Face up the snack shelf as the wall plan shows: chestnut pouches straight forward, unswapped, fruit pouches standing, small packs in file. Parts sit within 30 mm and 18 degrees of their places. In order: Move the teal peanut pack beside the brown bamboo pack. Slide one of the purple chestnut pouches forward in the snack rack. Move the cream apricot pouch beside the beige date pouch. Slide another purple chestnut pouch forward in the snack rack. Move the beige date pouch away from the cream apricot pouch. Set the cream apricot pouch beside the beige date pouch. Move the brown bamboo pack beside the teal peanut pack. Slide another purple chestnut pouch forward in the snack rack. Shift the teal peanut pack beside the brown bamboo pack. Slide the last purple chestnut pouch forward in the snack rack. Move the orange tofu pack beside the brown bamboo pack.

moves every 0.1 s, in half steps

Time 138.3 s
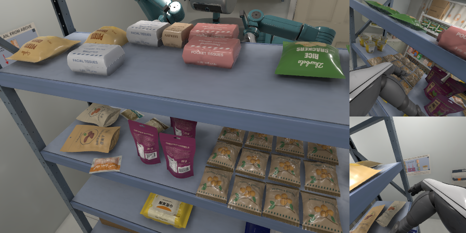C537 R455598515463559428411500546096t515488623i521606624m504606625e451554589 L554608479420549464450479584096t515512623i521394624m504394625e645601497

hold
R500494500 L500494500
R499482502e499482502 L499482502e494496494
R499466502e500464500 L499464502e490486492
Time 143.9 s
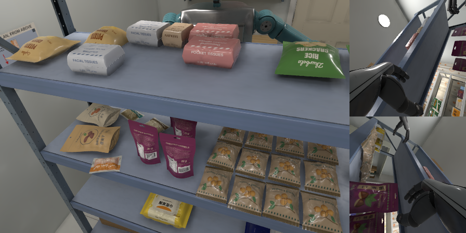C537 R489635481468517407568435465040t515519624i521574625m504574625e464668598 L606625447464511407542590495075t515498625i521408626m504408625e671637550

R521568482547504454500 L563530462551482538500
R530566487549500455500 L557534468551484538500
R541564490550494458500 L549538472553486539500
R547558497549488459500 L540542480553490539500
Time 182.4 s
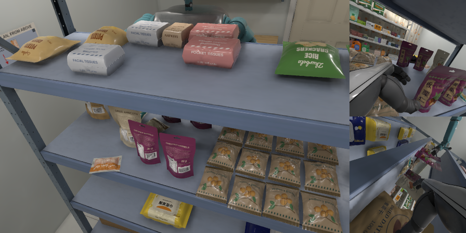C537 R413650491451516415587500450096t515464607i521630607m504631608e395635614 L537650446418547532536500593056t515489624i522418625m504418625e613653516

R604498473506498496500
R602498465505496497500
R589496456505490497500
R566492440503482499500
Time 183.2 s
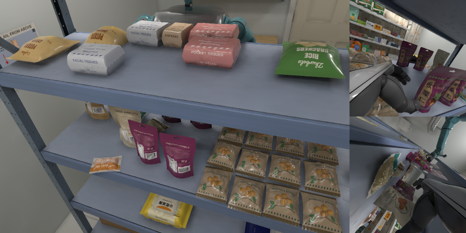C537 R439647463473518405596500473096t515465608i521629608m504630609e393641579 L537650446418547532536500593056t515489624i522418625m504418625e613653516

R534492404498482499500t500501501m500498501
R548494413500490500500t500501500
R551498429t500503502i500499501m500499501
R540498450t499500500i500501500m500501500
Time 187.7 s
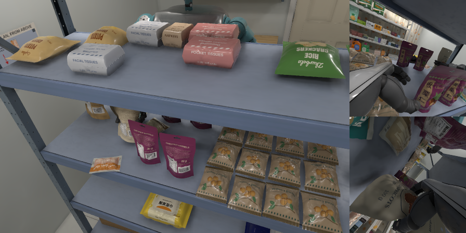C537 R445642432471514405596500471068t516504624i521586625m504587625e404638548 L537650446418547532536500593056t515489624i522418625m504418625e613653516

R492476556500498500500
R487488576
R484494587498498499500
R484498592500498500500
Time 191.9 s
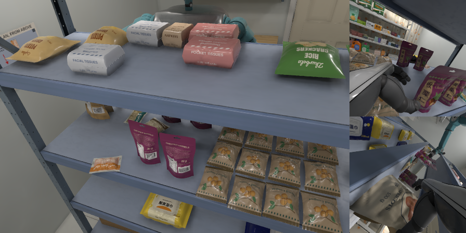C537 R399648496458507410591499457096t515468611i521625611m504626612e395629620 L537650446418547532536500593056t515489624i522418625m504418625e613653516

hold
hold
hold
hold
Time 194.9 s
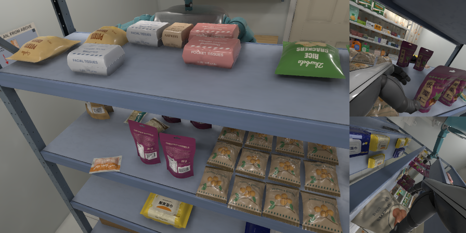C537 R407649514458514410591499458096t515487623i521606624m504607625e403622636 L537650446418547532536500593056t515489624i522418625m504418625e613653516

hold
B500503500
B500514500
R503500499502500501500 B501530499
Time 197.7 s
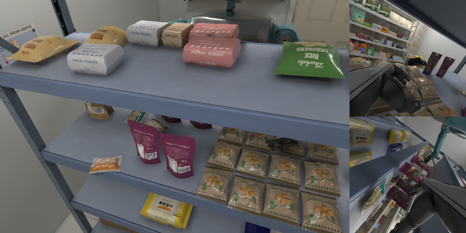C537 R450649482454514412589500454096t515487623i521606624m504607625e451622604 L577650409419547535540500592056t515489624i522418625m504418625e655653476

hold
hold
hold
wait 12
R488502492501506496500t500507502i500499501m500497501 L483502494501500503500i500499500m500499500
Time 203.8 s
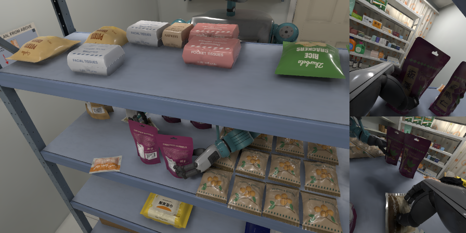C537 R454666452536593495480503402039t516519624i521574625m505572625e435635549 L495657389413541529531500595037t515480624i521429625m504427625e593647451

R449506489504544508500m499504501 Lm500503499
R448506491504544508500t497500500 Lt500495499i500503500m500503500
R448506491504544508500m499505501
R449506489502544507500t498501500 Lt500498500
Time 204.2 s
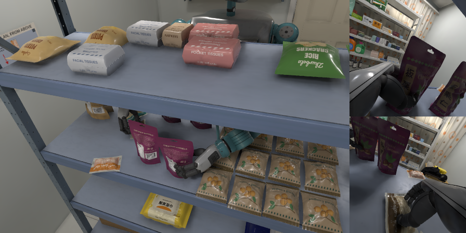C537 R444666450529595486451503413041t514518625i521574625m504573625e435635549 L495657389413541529531500595031t515476624i521431625m504429625e593647451

R449506489502544507500t498502500m499505502 Lt500499500
R451506490504542508500 Lt500500501
R453506491504540508500
R457506490502538507500t499502500m499504501
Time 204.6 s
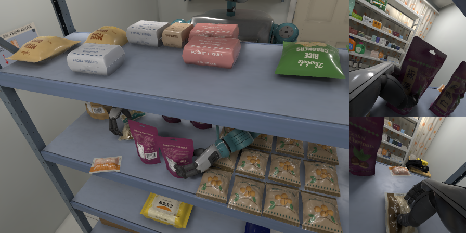C537 R434666447520596481428501431041t514518625i521574625m504574626e436637546 L495657389413541528531500595032t515477625i521432625m504429625e593647451

R466506493503530505500 Lm500502500
R477506494501520503500 Lt501497499i500502500m500503500
R488506498501510503500t500502499 Lt501494499i500504500m500504500
Lt501493499m500503499
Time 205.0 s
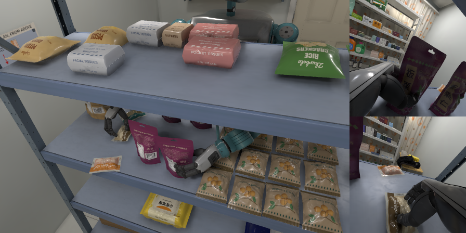C537 R430666447516597479420500441040t514520624i521574625m504575626e437638543 L495657389413541528531500595028t515475624i521434625m504432626e593647451

Li500504499m500503499
Rt500501500 Lt500494499i500504499m500503499
Rm500503500
Lm500503500
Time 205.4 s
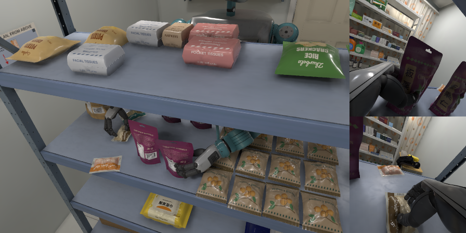C537 R430666447515597479419500441040t514520624i521574625m504575625e437638542 L495657389413541529531500595023t515472624i521436625m504433625e593647451

Rt501500500
Rm500502501 Li500503500
Lt500496499m500503499
R498504499t500497501i500504500m500505501
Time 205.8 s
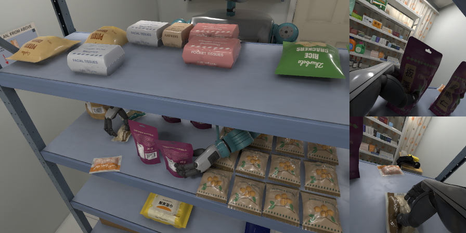C537 R430666447515597479419500441040t515519624i521574625m504575625e437638542 L495657389413541529531500595021t515472624i521437625m504434625e593647451

R498500499t500494500i500506500m501508500 L498498499t500497500i500502500
R498496499t500494500 L500496500t500499500i500501500
R499484502t500494500m500503500 L504492508
R501472509499498502500t500501500i500498500m500498500 L508490520e525510500
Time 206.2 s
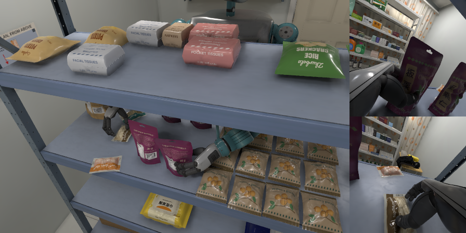C537 R429665447515597480419500441052t516514624i521580625m505583625e437637542 L495656389413541528531500595022t515473624i521437625m504435625e594648451

R508466528500496506500t500505500i500495500m500495500 L514490534e542514501
R513468551501494511500m500495500 L520492547500502500500t500499500e551518504
R519476576501490515500m500495500 L523494563i501500500m500501500e551526517
R523486594500486519500m500499500 L526498574500504500500i501500500
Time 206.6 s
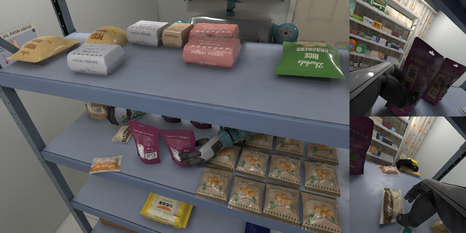C537 R432658459507598480423493436042t516519624i521575625m504576625e434633551 L499655401413541529532500595023t515473624i522437625m504435625e603652453

R525490601499486521500t500506499i500496499m500498499 L528498581i499500500
R523492596502486520500t499500500i500499500m500499500 L532498580500504500500i499500500
R520494574503488516500t500503500i500498500m500498500 L532500580
R515498549501492509500t500498501i500502501 L531500578502504501500
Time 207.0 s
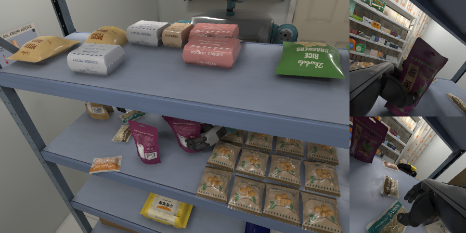C537 R436657477496598481431483430037t515521624i521573625m505575625e430617572 L506654418414541530533500594023t515473624i521436625m504435625e613659461

R509500524501496504500 L527502577502504501500
L527504572500504500500
Rt500499500 L522506560
L518506548
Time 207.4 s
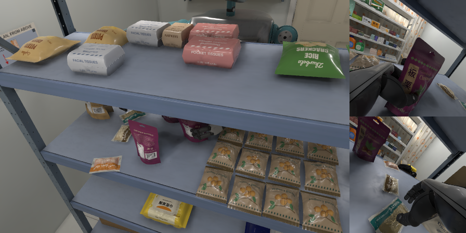C537 R437657478495598481432483429040t515519625i521574626m505574625e430611574 L511655432414541532535500594023t515473624i521436625m504435625e619665470

L513508532500502500500
L508508520
L503508509
L501508504500502500500
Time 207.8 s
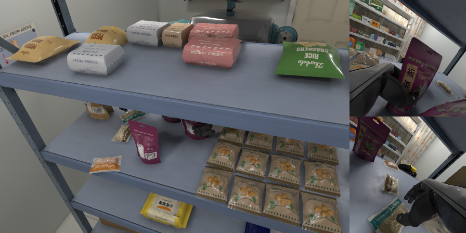C537 R437657478495598481432483429040t515519625i521574626m505574625e430611574 L512657436415541532535500594023t515473624i521436625m504435625e622666474

hold
hold
hold
R500500500501500498500
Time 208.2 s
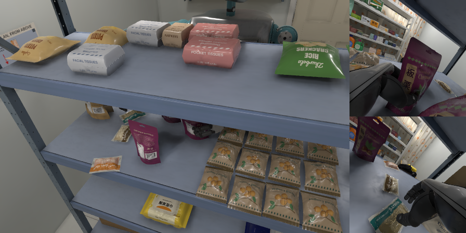C537 R437657478495598481432483429040t515519625i521574626m505574625e430611574 L512657436415541533536500593023t515473624i521436625m504435625e622666474

R498506499504500495500 Lt501501500i500498500m500499500
R499514497509500492500 Lt500507500i500491500m500492500
R499526496515500488500 Lt500513500i500484500m500485500
R499534496515500486500 Lt500513500i500484500m501485500
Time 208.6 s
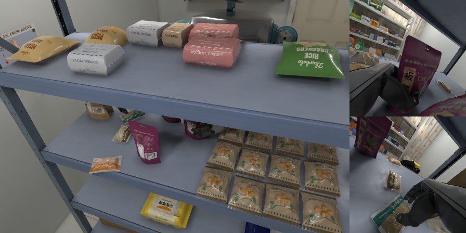C537 R437661478502599488431493428040t515519625i521574626m505574625e430616573 L512657436415541533536500593043t515482625i521424626m504424626e622666474

R501534496513500487500
R501530498509498492500
R503520499504494495500 Lm500499500
R503514499499490496500
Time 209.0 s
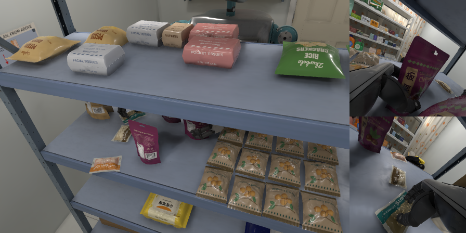C537 R437666478508599493433500426040t515519625i521574626m504574625e431620570 L512657436415541533536500593056t515488624i521418625m504417626e622666474

R505510497497480495500 L503500497
R509506497498470493500 L510500495
R512506496497464491500 L520498490
R513504494495460490500m499501501 L530496487
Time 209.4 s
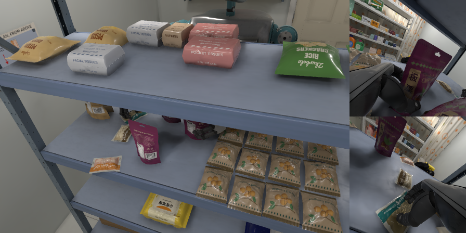C537 R439666477514599494450501413039t515520624i521574626m504574625e430615573 L515657435415541533536500593056t515489624i521418625m504417626e624665473

R514504496495458490500 L541490484499500497500
R514506496495458490500 L549484480499500496500
R512506496495460490500i501500499 L554480478498500493500
R511504493497464491500 L554476478498500493500
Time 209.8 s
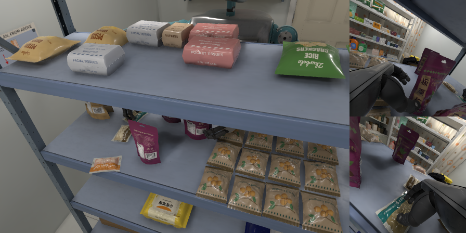C537 R442666476522597496478501403039t515519624i521574625m503573625e430611574 L526654431416544532536500593056t515489624i521418625m504417626e633662470

R510504495498472493500 L542478482497500495500
R509506497498480493500m501502500 L527484488497500495500
L515492494
R502504501501496498500i500500501m501503501
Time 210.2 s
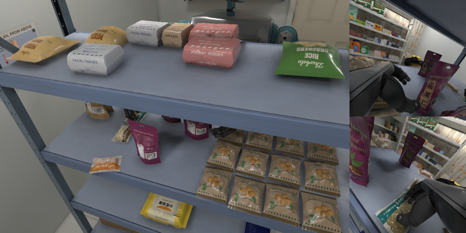C537 R443666475526597497489500401040t515519624i522574625m504573625e430613573 L531651429418547531536500593056t515489624i521418625m504417626e638658468

Ri499500501
hold
hold
R502502501t500496500i500503500m500506501
R502494501t500494500i500506500m500509501
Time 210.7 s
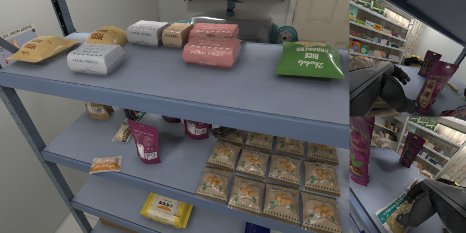C537 R443666476525597498489500401043t515518624i521576626m504576625e430613573 L531651429418547531536500593056t515489624i521418625m504417626e639658468

R503482497501502498500t500493499i500507500m500509500
R504470487501504496500t500496499i500502500
R506462464501514492500t500494500i500505500m500506500
R507464441503524486500t500491501i500509500m500507500
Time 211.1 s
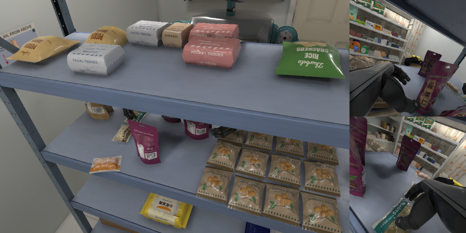C537 R444659471530595496482501402058t515511624i521582626m504586626e430616570 L531651429418547531536500593056t515489624i521418625m504417626e639658468

R509470415504534480500t500489501i500512500m500508500
R513476399504542476500
R515480391502544475500
R512482394497542476500
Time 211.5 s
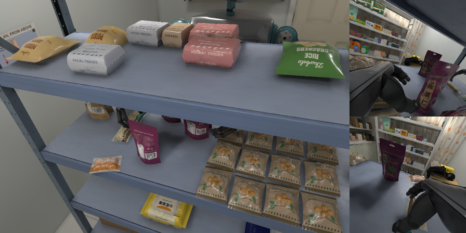C537 R447654452542590490459509409076t515501625i521592626m504592625e432630550 L531651429418547531536500593056t515489624i521418625m504417626e639658468

R505486403489538475500 L500500500
R497492413480534472500
R490496421469530473500
R487500426463526473500
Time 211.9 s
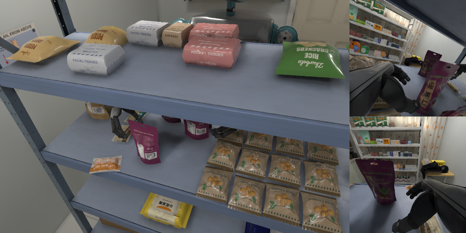C537 R447651430555575464439507421076t515501625i521593626m504592625e438637537 L531651429418547531536500593056t515489624i521418625m504417626e638658468

R485502432462524475500
R487504437464524475500
R489504452470520482500
R492504468480514489500
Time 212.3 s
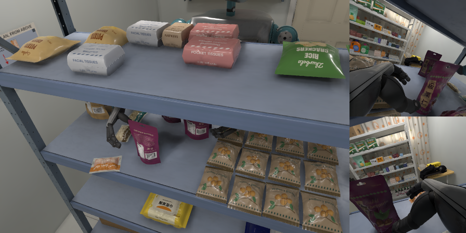C537 R445651417559556441429501430076t515501625i521593626m504592625e445645533 L531651429418547531536500593056t515489624i521418625m504417626e638658468

R494502485489508494500
hold
hold
R500500500
hold
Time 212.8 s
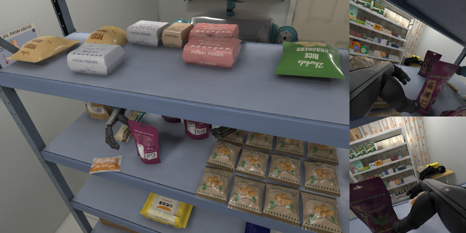C537 R445651416558553438427500432076t515501625i521593626m504592625e446646532 L531651429418547531536500593056t515489624i521418625m504417626e639658468

R503502499498496499500
R508506496497492497500
R517512493494486492500
R527520488489478488500
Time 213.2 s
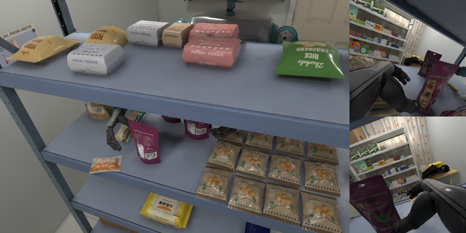C537 R447652415563550440431501428076t515501625i521593626m504592625e447646531 L531651429418547531536500593056t515489624i521418625m504417626e639658468

R535524484488474485500
R539522479488474485500
R544518477490478486500t500504500i500495500m500495500
R541514478491482489500t500509500i500490500m500489500
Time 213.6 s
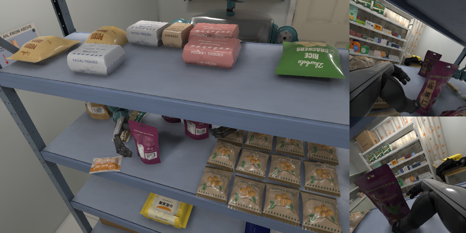C537 R456656412578538450445501416075t515502625i521591626m504591625e451648526 L531651429418547531536500593056t515489624i521418625m504417626e639658468

R536508480494488494500t500510500i500489500m500488500
R526504485t500510500i500489500m500488500
R516502491t500509500i500489500m500493500
R508502496t500509500i500495500m500495500
